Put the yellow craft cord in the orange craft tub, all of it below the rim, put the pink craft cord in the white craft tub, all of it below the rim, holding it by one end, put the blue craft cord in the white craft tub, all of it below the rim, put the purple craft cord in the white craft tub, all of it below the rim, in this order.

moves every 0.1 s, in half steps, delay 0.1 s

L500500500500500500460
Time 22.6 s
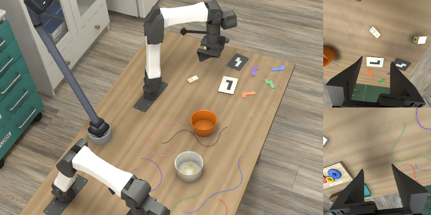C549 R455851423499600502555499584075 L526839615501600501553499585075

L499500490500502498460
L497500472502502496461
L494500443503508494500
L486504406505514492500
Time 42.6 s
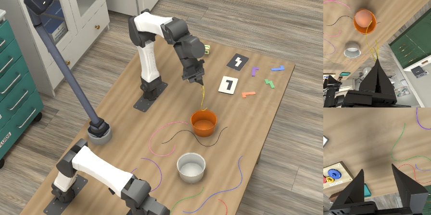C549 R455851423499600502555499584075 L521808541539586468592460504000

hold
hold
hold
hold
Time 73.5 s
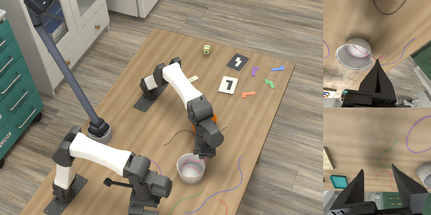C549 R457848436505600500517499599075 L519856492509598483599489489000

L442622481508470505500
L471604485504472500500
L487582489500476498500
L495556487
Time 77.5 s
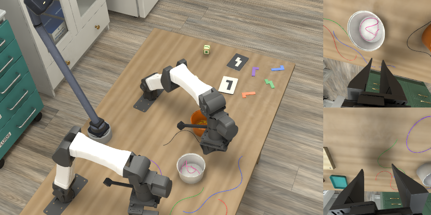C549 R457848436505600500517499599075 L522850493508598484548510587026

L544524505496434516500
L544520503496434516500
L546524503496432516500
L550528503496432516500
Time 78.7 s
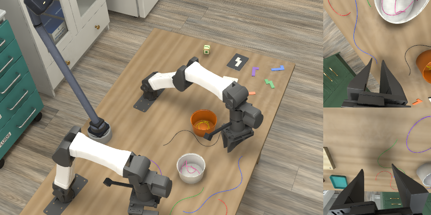C549 R457848436505600500517499599075 L541855498505599486466515593026

L547544507502432518500
L548538505500432516500
L550536503498432514500
L546542503500432516500
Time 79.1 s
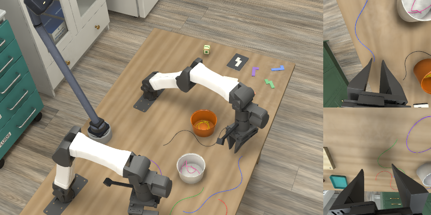C549 R457848436505600500517499599075 L547860500502599488441511580026

L540552504502432516500
L532564502504434519500
L524570499506436519500
L516572498506446519500
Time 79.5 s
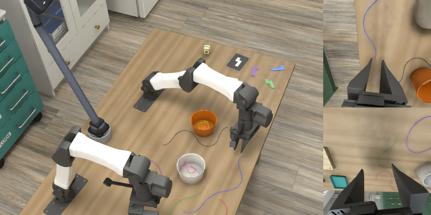C549 R457848436505600500517499599075 L552863501501599489421507561026

L510572497506456517500
L508562499
L506548501503478510500
hold
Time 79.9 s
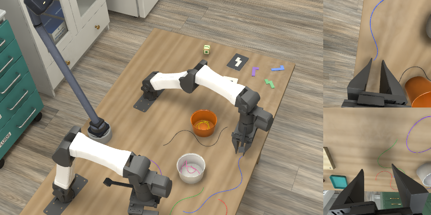C549 R457848436505600500517499599075 L553869500497600491411501545026

hold
L500514502500492502500
L496506504498494496500
L493512505501494492500
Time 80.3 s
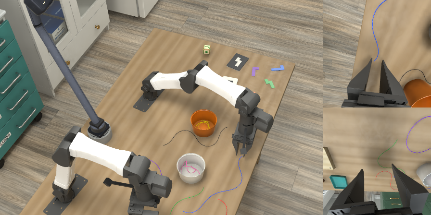C549 R457848436505600500517499599075 L553870500497600491409500541026

L497510506499492488500
L510494497496492481500
L517492492
L515504492
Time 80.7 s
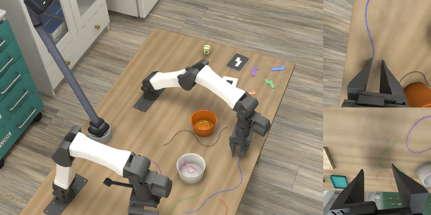C549 R457848436505600500517499599075 L550876503495600495408497539026

L511508489495496487500
L509508491
L507516493
L507520493
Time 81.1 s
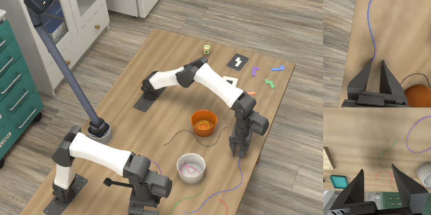C549 R457848436505600500517499599075 L551877503498600493408501538026

L507520493
L507520495
hold
L507520495
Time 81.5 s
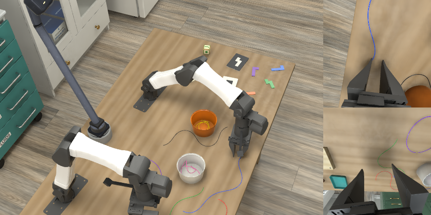C549 R457848436505600500517499599075 L551877503499600492408502538026

hold
L507520495500498496474
hold
hold
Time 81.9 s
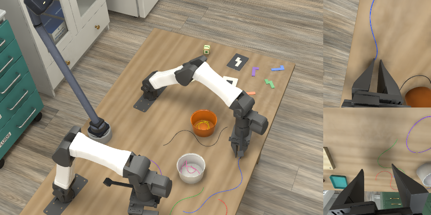C549 R457848436505600500517499599075 L552877502502600491408506538003

L492522503506498503500
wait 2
L496502502504498500500
L498482498502498498500
L496456496500500496500
L493428493499504492500
L491406491497510488500
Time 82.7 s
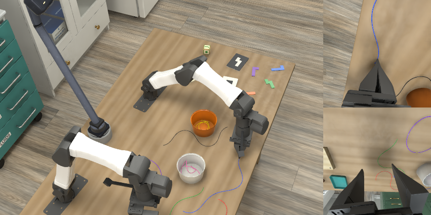C549 R457848436505600500517499599075 L553876502503600491408506538000

L487386487496516481500
L486366484492522477500
L484348482491526471500
L478334481488530466500
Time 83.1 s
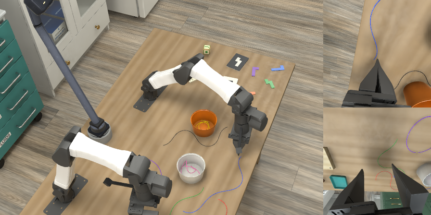C549 R457848436505600500517499599075 L551868500506599490410510542000

L472328483486532464500
L472324481482534460500
L472324477477536457500
L471330473473538455500
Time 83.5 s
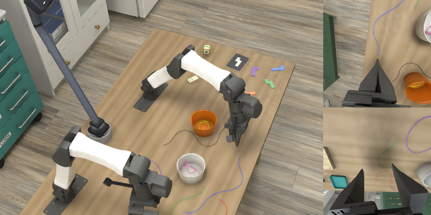C549 R457848436505600500517499599075 L549848497518597482418525551000

L467334470471540455500
L466328464467540452500
L460322459465540452500
L460320459463538452500
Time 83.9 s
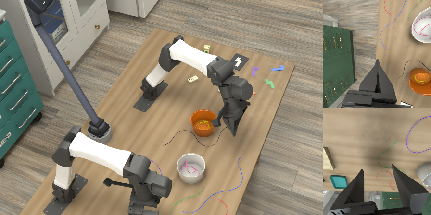C549 R457848436505600500517499599075 L545828495531589467432545558000

L464316460459538449500
L468312464458536447500
L465314470458534447500
L461318474458532447500
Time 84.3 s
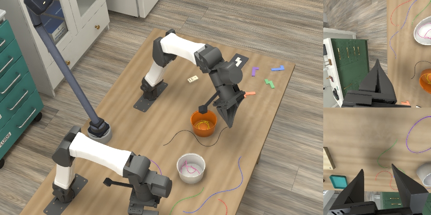C549 R457848436505600500517499599075 L540809490540577451451563559000

L451326472460534447500
L436338475463534450500
L424348476467536450500
L412364480471538453500
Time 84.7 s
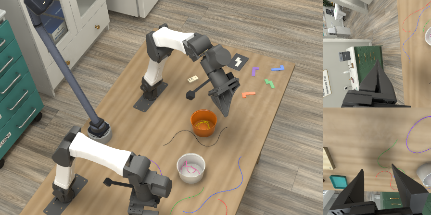C549 R457848436505600500517499599075 L535790488547560435472580554000

L403376485473540455500
L398382493475538457500
L396388497478538459500
L398394499480534462500
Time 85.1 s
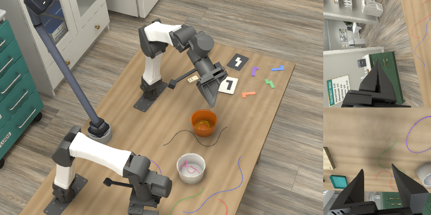C549 R457848436505600500517499599075 L523775486545544422495588547000

L401402499482532464500
L411412502483528468500
L421414507483524472500
L436420513483520476500
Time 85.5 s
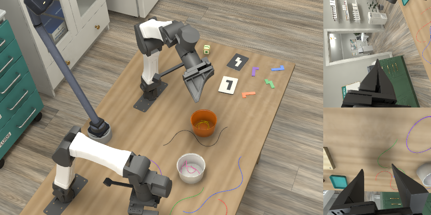C549 R457848436505600500517499599075 L511767484539535415511590542000

L450428517484514480500
hold
L474450513487508487500
hold
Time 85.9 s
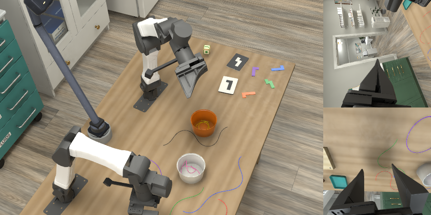C549 R457848436505600500517499599075 L506762485536531412518590539000

hold
L495490511496500502532
L506524517503496512500
L522566523511488525500
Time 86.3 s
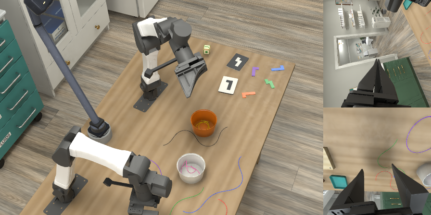C549 R457848436505600500517499599075 L506762485536530412519590539014

L535608526520482536500
L552634524525476543500
L560650521527474547500
L560654519529474547500
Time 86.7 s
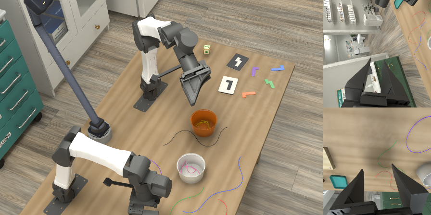C549 R457848436505600500517499599075 L511777487537544418504587549032

L560654519529472549500
L558654519529470549500
L559662517533468552500
L559672517534466552500
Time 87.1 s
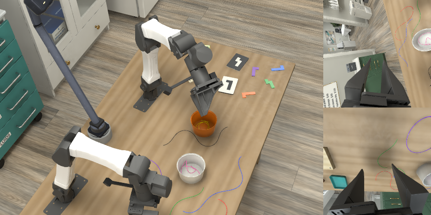C549 R457848436505600500517499599075 L520795490537560429482580558032

L558672520536464552500
L555664528536460552500
L555654534537458550500
L558642537535456546500
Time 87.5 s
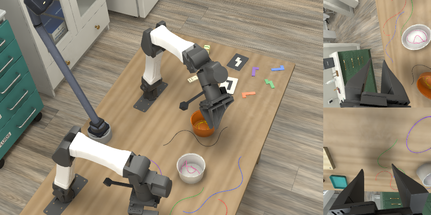C549 R457848436505600500517499599075 L528815491532576444458565564032

L563632535533454544500
L563628533532454542500
L563622529530454540500
L563620527528456537500
